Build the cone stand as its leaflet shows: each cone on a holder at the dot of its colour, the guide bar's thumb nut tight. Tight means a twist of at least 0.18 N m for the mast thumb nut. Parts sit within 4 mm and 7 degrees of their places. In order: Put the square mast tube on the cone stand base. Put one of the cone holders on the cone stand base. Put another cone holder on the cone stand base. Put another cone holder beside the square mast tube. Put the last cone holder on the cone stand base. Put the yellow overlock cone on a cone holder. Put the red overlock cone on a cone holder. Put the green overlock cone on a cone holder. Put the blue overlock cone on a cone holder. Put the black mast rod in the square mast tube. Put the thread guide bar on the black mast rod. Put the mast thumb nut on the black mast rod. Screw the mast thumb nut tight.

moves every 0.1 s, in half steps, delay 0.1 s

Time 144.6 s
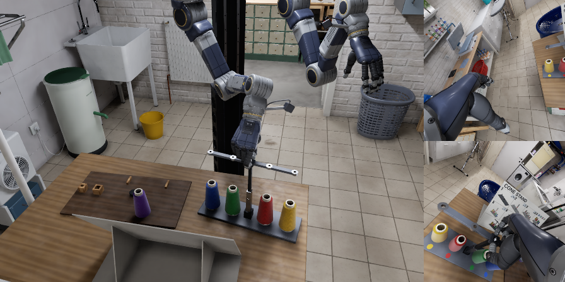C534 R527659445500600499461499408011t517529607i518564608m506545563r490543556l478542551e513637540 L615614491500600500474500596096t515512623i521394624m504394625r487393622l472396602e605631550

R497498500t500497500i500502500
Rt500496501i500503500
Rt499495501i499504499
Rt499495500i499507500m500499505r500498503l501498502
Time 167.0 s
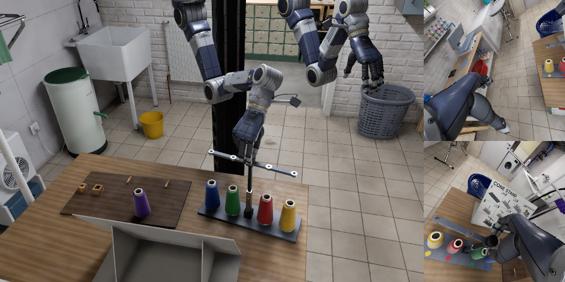C534 R527651445500600501454501411036t515522625i524572625m506572625r490541561l478540554e502636528 L615614491500600500474500596096t515512623i521394624m504394625r487393622l472396602e605631550

R499498502498392499500r500500502
R500498500500392500500r500500502l500500502
R499498502500394500500r500500502
R499498502500394497500r500500502l500500501
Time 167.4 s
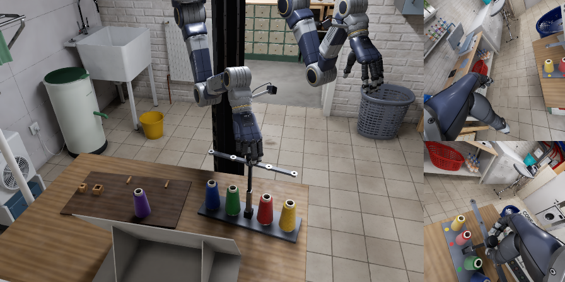C534 R528651445499600501532501405036t515521625i524572625m506572625r490541564l479539558e492640530 L615614491500600500474500596096t515512623i521394624m504394625r487393622l472396602e605631550

R499500502500394497500
R499498502501392498500
R499498502501392498500
R498498503501394498500t500503500i500497500m500497500
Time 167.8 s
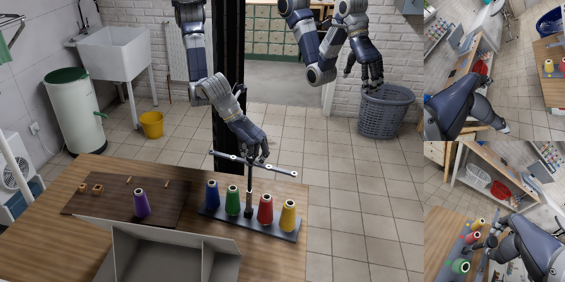C534 R528652445499600499590501457036t515521625i524572625m506572625r490541566l479539559e487634520 L615614491500600500473500596096t515512623i521394624m504394625r487393622l472396602e605631550

R499498504500396500500t500505499i500498500m500498500
R499496504500400500500t500503500i500498500m500498500
R498496503501432498500t500505500i500495500m500495500
hold
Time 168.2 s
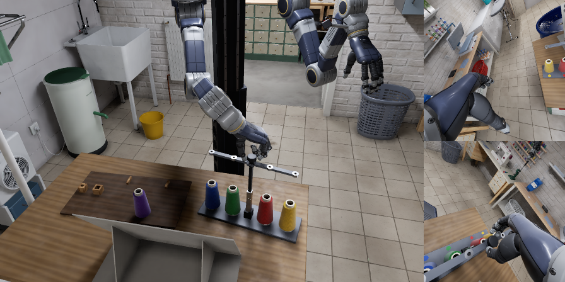C534 R528652445499600499594501533030t515525624i524570625m506570625r490541566l479539559e487618505 L615614491500600500473500596096t515512623i521394624m504394625r487393622l472396602e605631550

Rt500504500i500495500m500495500
Rt500499500i500495500m500500499
Ri500495500
Rt500503500i500499500m500498500
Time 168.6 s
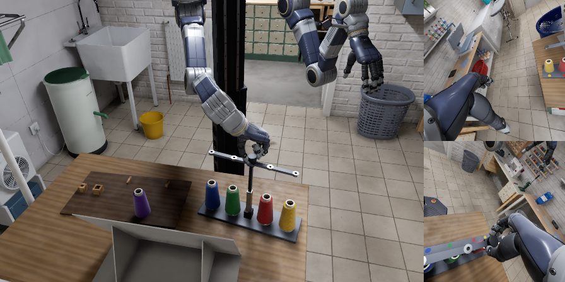C534 R528651445500600500590500544025t515526625i524565625m506567626r490541566l479539559e487614502 L615614491500600500474500596096t515512623i521394624m504394625r487393622l472396602e605631550

Rt501509498i499499499m500496499r500500499l500500499
R500498503500512500500r500500497l501500498
R500498503500548500500l501500497
R498498503500582500500t500508498i500497499m500495499r500500497
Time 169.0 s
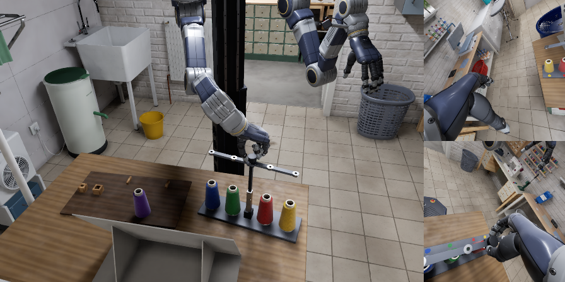C534 R528651445500600500591500541023t515527625i524564625m506566625r490541565l479539558e487615503 L615614491500600500474500596096t515512623i521394624m504394625r487393622l472396602e605631550

R498498503500600500500t501509498i500496499r500500497l500500497
R498498503500604500500t501510498
R500498503500606500500t502511497i499496499m499494498r500500497l501501498
R500498503502606501500t502512497i499495499m499493498l501501498
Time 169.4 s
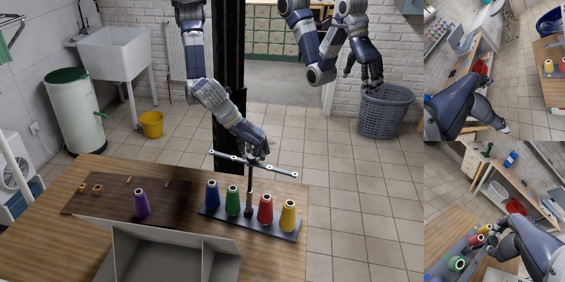C534 R527651445500600500596500473023t515527624i524564625m507566625r490541561l479539555e486631517 L615614491500600500474500596096t515512623i521394624m504394625r487393622l472396602e605631550

R500498500502606501500r500501497l500501498
R500498500500608500500
R499498502500608500500r499501498l500501498
R498498503500606500500
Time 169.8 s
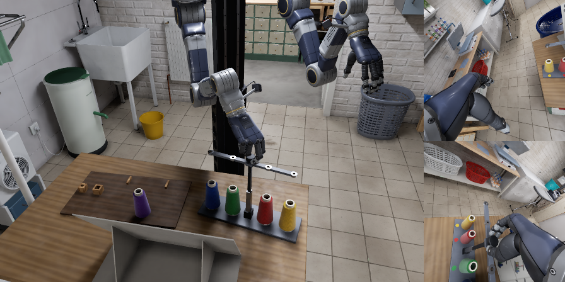C534 R527651445500600501547501412022t515528624i524564625m506566625r491541558l479540553e490639529 L615614491500600500473500596096t515512623i521394624m504394625r487393622l472396602e605631550

R500498503500606503500
R500498503500608503500t501512497r500501499l500501499
R499498502502608501500
R499498502502608501500
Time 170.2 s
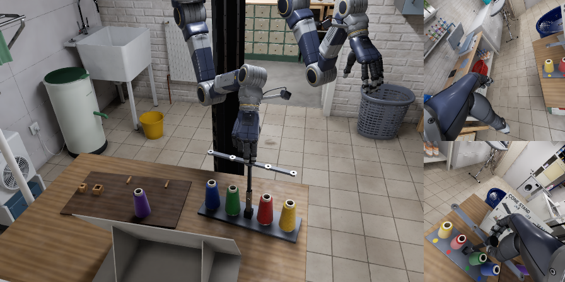C534 R527651445501600500469500405022t515528624i524564625m506566625r490542557l479541551e498638529 L615614491500600500473500596096t515512623i521394624m504394625r487393622l472396602e605631550

R500498503502608501500
R499498504502600501500t501509498i499497499m500495498
R498498506502560501500t500503500i500499500m500498500
R499498504500520500500t500499500i500501500m500501500
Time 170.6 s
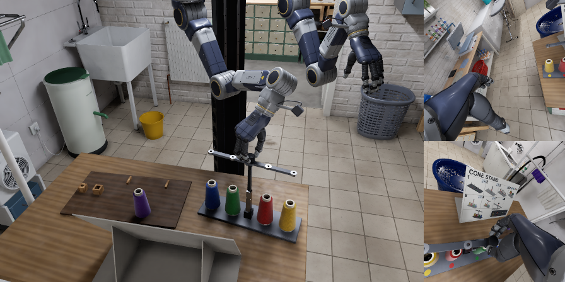C534 R527651445501600500411500455022t515528624i524564625m506566625r490543556l478542551e511626521 L615614491500600500473500596096t515512623i521394624m504394625r487393622l472396602e605631550

Rt500498500i500502500m500502500
R495498504500492500500t500497500i500504500m500503500
R496500502500456500500t500496500i500505500m500504500
R499500502500416500500i500506500m500504500r500500503l500498504
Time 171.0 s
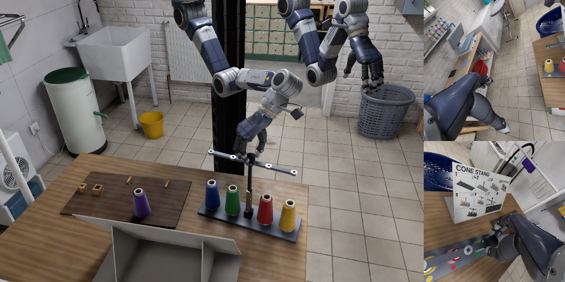C534 R527651445500600500408500461027t515525625i524566625m506568626r490543556l478542551e513624520 L615614491500600500474500596096t515512623i521394624m504394625r487393622l472396602e605631550

R499500502500398500500r500499504l500499503
R499498502500394500500r500498507l501498505
R499498502500392500500i500501500r500499504l500499503
R499498502500392500500r500500503
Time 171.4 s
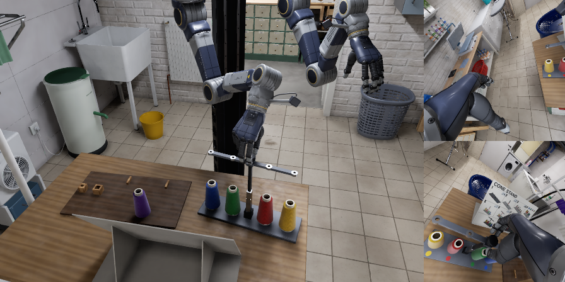C534 R527651445500600501455501411035t514522625i524572625m506572626r490541560l478540554e501636528 L615614491500600500474500596096t515512623i521394624m504394625r487393622l472396602e605631550

R499498502498394499500r500500502l500500502
R499498502500394497500r500499503
R499500502501394498500r500500502l501500502
R499498502500392500500r500500502
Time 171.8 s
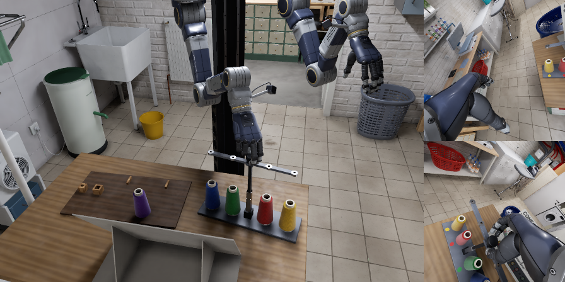C534 R528651445499600501533501406036t514522625i524572625m506572626r490540564l478539557e492640530 L615614491500600500474500596096t515512623i521394624m504394625r487393622l472396602e605631550

R499498502498392499500l500500502
R499498502501394498500l500500501
R500498503501394498500
R499498504501392498500t501503500i500497500m500497500
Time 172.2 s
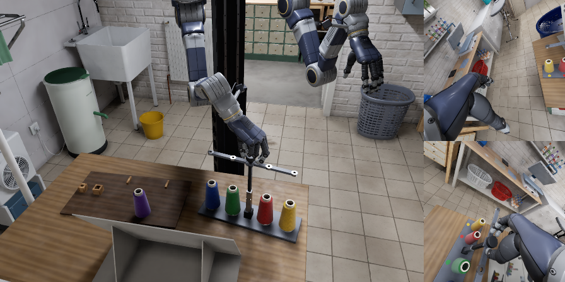C534 R528651445499600500591501458036t514522625i524572625m506572626r490540566l478539559e487634520 L615614491500600500473500596096t515512623i521394624m504394625r487393622l472396602e605631550

R498498503501394498500t501506499i500498500m500497499r500500499
R498496503501402498500t500504500i500497500m500496500
R498496503500438500500t500505500i500495500m500495500
R499496504500478500500t500504500i500495500
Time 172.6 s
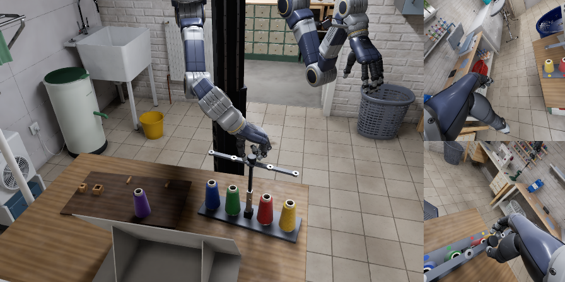C534 R528651445500600500594500535029t515526624i524570625m506569625r490541566l479539559e486617504 L615614491500600500473500596096t515512623i521394624m504394625r487393622l472396602e605631550

Rt500500499i500495500m500499500r500500501
Rt500499500i500495500
Ri500495500
Rt500502500i500499500m500498500
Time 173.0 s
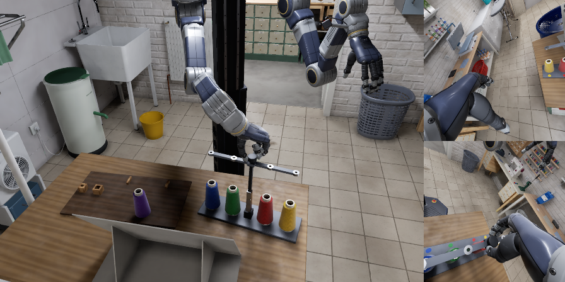C534 R528651445500600500590500544025t515526624i524564626m506567626r490540566l479539559e487614502 L615614491500600500474500596096t515512623i521394624m504394625r487393622l472396602e605631550

Rt501508498i499499499m500496499r500500498l500500499
R500500503500518500500m500497499r500500497l501500497
R500500503500556500500t501508499i499497499m500496499
R498500503500588500500t501508498i500495499m500495498r500500497l501500497
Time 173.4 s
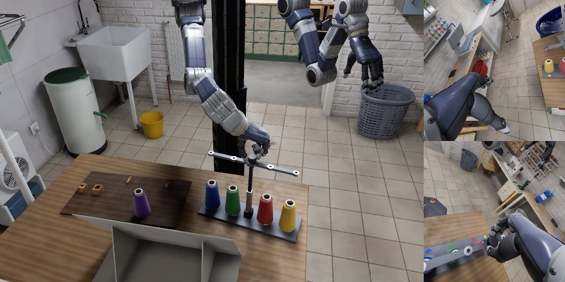C534 R528651445500600500592500539023t515527624i523563625m506566626r490540565l479539558e487615503 L615614491500600500474500596096t515512623i521394624m504394625r487393622l472396602e605631550

R495500504500602500500t501509498m500494498r500500497
R496500502500606500500t501511498r500500497l500500498
R499500502500606500500t501512497i499495499m500494498r500500497l500500498
R502500501499606502500t502513497l500501498
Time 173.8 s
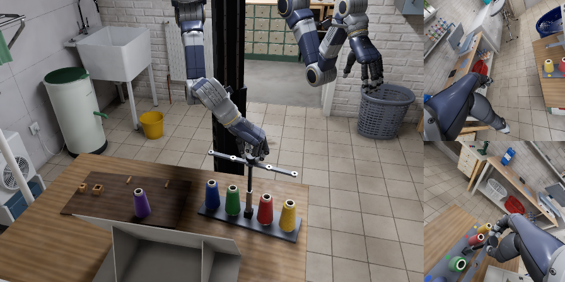C534 R527651445500600500595500469022t515527624i524562625m506566625r490540561l479539555e486632517 L615614491500600500474500596096t515512623i521394624m504394625r487393622l472396602e605631550

R500500500499606502500m500493498r500501497l500501498e527532554
R499500502500606500500l500501498
R498500503500606500500i499495498
R498500503500608500500r499501498l500501499
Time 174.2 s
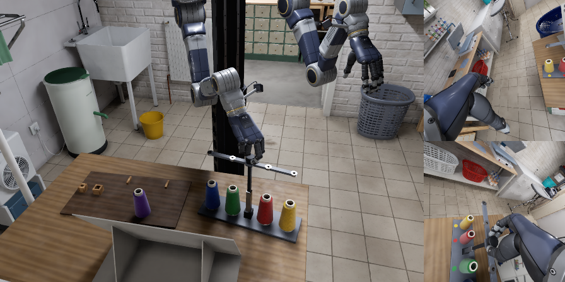C534 R527651445500600500544500410022t514527624i524562626m506566625r491541558l479540552e491640529 L615614491500600500473500596096t515512623i521394624m504394625r487393622l472396602e605631550

R499502502502608501500
R499502502502608501500
R499500502500608503500t503512497r500502499l500501499
R500500503500608503500
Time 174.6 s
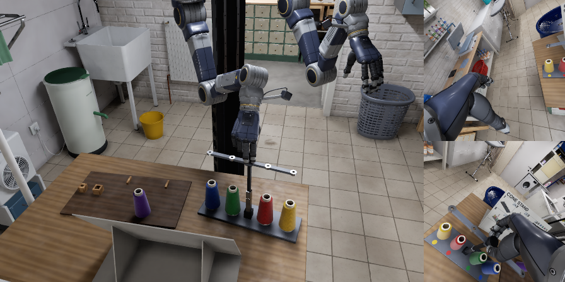C534 R527651445501600500465501406022t514527624i524562625m506566625r490542556l478541551e500637529 L615614491500600500473500596096t515512623i521394624m504394625r487393622l472396602e605631550

R499500504502608501500
R499500504502594501500t501508498i499497499m500496498
R499500504502552501500t500502500i500499500m500499500r500499500
Rt500499500i500501500m500501500
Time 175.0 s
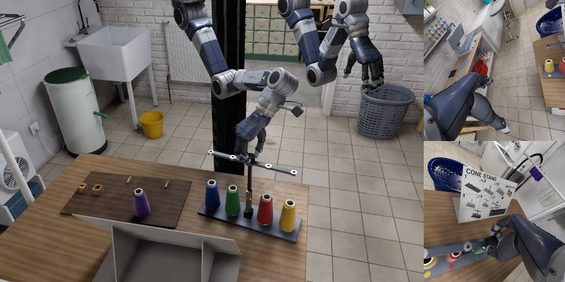C534 R527651445500600500410500457022t515527624i524562625m506565625r490543556l478542551e512625521 L615614491500600500473500596096t515512623i521394624m504394625r487393622l472396602e605631550

R495500504t500498500i500502500m500502500
R495500504500486500500t500497500i500504500m500504500
R497500500500448500500t500495500i500507500m500505500r500500501l500499501
R500500500501412498500i500507500m500505500r500499502l501497503
